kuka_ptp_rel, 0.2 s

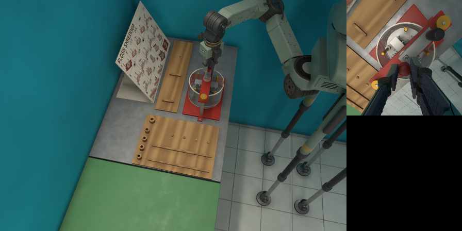R joints 61 109 -64 112 -62 105 101, 621 3 1021, 0 0 -100, -66 -75 0, 20. Torso joints 609. Base. Camera 538 891 2009, 14 -52 -84, -96 -26 0

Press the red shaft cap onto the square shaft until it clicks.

PTP_REL {A1 0.78, A2 -1.16, A3 -1.22, A4 1.63, A5 -1.27, A6 -1.16, A7 -0.05}
GRIP(10.3)
